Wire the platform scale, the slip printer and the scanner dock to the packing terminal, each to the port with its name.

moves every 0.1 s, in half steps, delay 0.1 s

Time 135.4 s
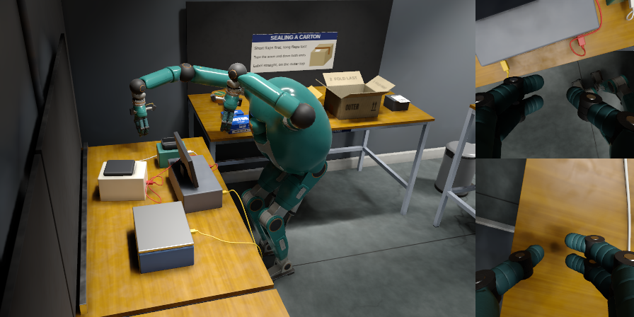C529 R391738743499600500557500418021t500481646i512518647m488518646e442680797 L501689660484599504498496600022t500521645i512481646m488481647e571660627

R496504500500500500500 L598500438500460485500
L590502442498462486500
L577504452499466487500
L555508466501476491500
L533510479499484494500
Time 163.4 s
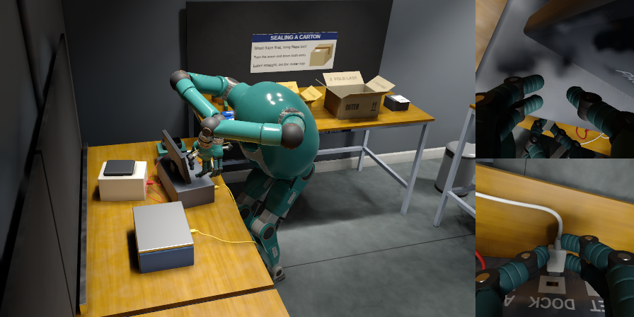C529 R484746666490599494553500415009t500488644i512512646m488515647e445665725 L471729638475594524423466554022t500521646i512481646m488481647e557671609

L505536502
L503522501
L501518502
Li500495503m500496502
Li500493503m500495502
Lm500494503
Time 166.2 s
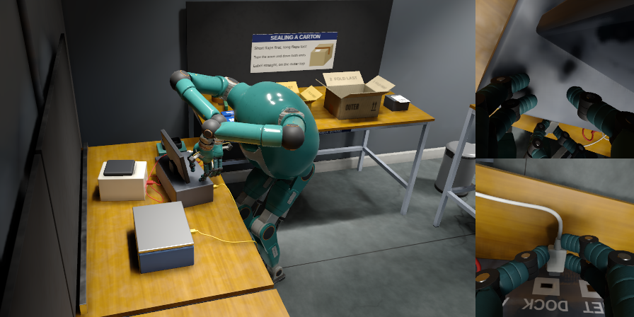C529 R484746667490599494553500415009t500488644i512512646m488515647e445665725 L471730638475594524423466554032t500521646i512467650m488476648e558672608

R480500504497498503500 Li500510498
R480500500 Li500509498
R486502497 Li500507498
R489502496
R491500495
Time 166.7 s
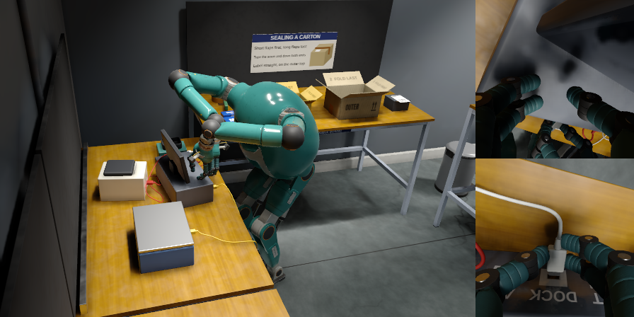C529 R480746667489599492554499416009t500488644i512512646m488515647e443665727 L471730638475594524423466554024t500521646i512479647m488481647e558672608

R492500497
hold
R495500498
hold
hold
R494500496 L492514506
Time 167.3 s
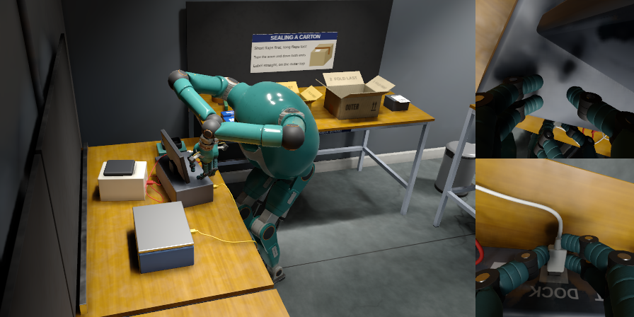C529 R479746666489599492554499416009t500488644i512512646m488515647e442666727 L471730638475594524423466554023t500521646i512481647m488481647e558672608

R491500495 L484528509
R484500494 L490526507
R479500492 L497520503
R476500489 L499520503m500499501
R470500487 Li500497502m500498501
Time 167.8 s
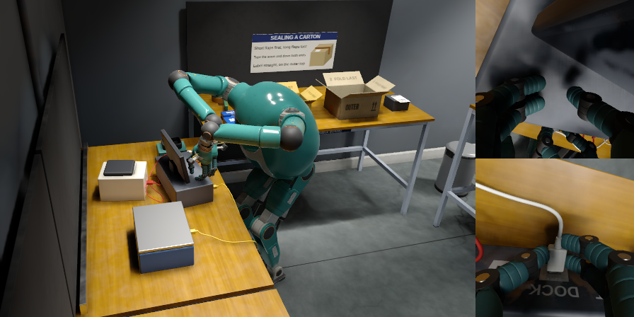C529 R478746666490599493554499416009t500488644i512512646m488515647e442666727 L470733639475594523423466554020t500521646i512484645m488483645e556673608

R467500484 Li500496503m500497502
R472500486 Li500495503m500496502
R472500486 Li500494504m500495503
R477502486 Li500492504m500494503
R487502490 L500514504i500491504m500492503
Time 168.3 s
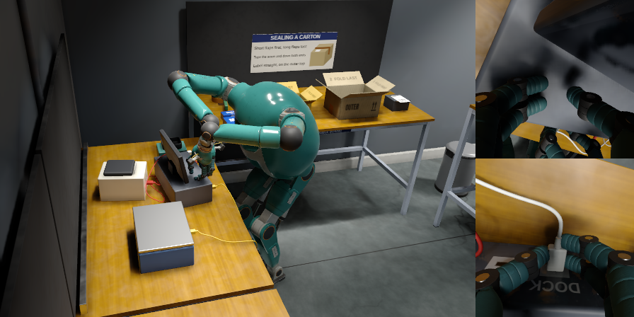C529 R475746665490599493554500416009t500487644i512512646m488514647e441667728 L470733639474594523424466555018t500521646i512486645m488485645e556674608

R496502495e506492498 L499510503i500490504m500491503
R498502496 L501488502i500489504m500491503
L501470502i500488504m500490503
L497472499i500492502m500497501
Li500502499m500503499
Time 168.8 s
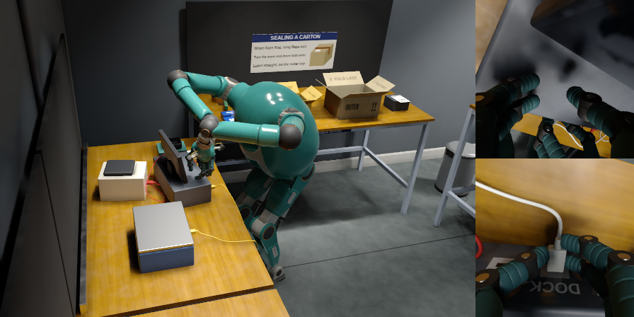C529 R475746665489599492554500416009t500487644i512512646m488515647e442666728 L469729639475594524423466555027t500521646i512476649m488476648e555672609

Li500506497m500505498
R501500497
hold
hold
R499500498
R502500499
R504500500
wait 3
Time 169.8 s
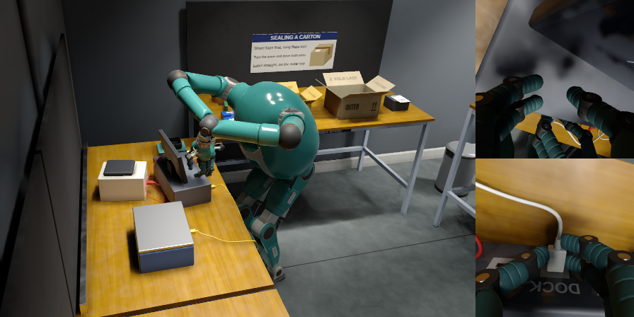C529 R475746665489599492553499416009t500487644i512512646m488515647e442666728 L469728639475594524423466554023t500521646i512480647m488481647e555672609

R503500501t500525486i500480490m500476489
R500500500t500512494i500491495m500488494
Rt500496500i500505500m500502499
Rt500490502i500509501m500507500
Rt500489502i500510501m500507500
R500496500i500508501m500506500 L500496500
R499478507t500489500i500512500m500511500 L498476501500502500500
R494456516501500497500i500509500 L494450501500506500500e491478508
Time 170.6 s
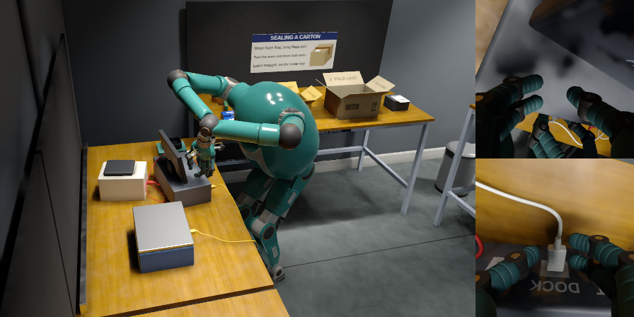C529 R475745665489599492554499416030t500476645i512523647m488522646e442666728 L469727639475594524423466555023t500521646i512480647m488481647e555672609

R484434533503498497500t500494500 L482422503498514501500e478470514
R473422549503496497500 L470402506498520501500e460468519
R467422560503496497500 L461390510498522501500e446462527
R460428565505498496500 L453390512498524501500
R454434570505498496500 L441398514498530501500
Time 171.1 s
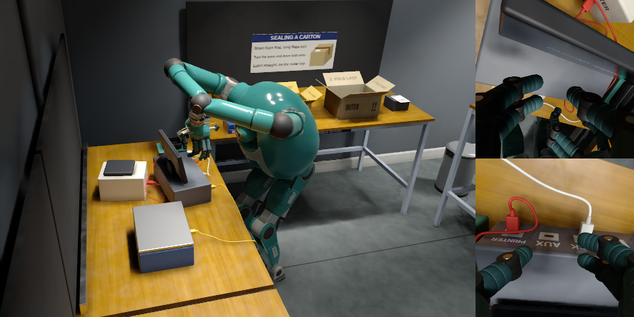C529 R469726677492599494556499417045t500469645i512530646m488531646e436657741 L462703640479594527434466567023t500521646i512480646m488481647e548664613

R451440569505498496500e476478586 L428414516498534501500
R457448562505498496500e485480576 L423444518498532501500
R466458554505498496500 L425476517498530501500
R470464548503498497500 L429494513499528503500
R471456558503498497500 L422514516497530508500
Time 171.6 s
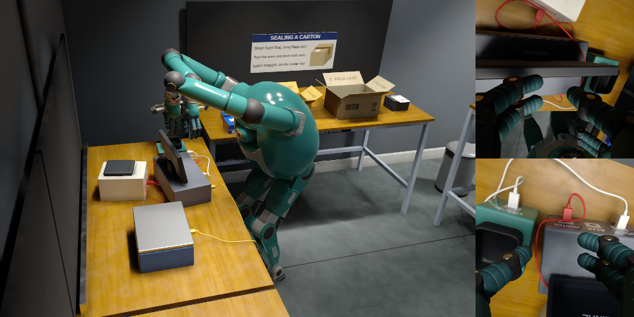C529 R457712695496600497558499418045t500469645i512530646m488531646e430652763 L442686645487594531457466584023t500521646i512481646m488481647e521658630

R471446575505498496500 L413540520494534516500
R487440586 L431574517497530512500
R508444590503496497500e511486580 L465604504500518500500
R525452589e516486578 L488620497501510493500
R533464586504498498500 L497622497501508493500
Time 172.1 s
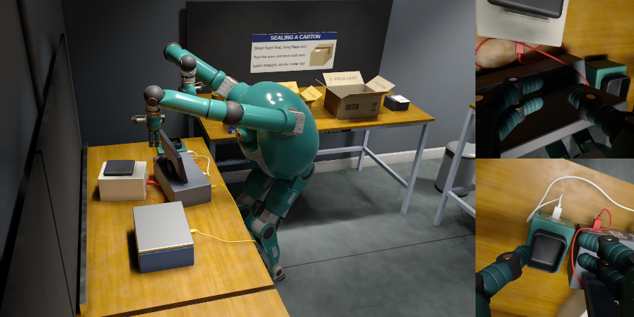C529 R455697717499600498560499420045t500469645i512530646m488531646e430650785 L426705649490594533481465592023t500521646i512481646m488481647e503668645

R524480561504500498500 L499614498500506496500
R510494524 L499600498499504498500
L499580498500502500500
L502558499
L505542502502500499500
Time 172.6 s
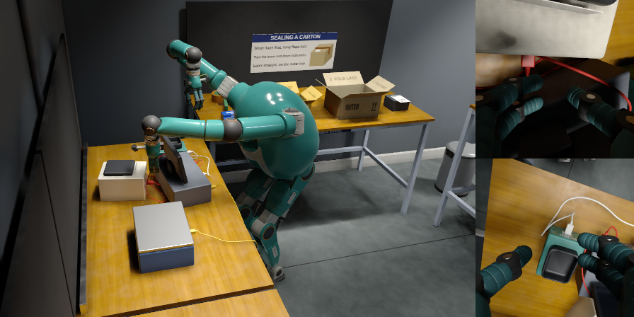C529 R459693727500600500560500420045t500469645i512530646m488531646e432649795 L426732648494594534484466593023t500521646i512481646m488481647e503682639

L510530502502500495500
L518518501503500492500
L525508502506500489500
L528502503505500487500
L535500507505502487500t500499500
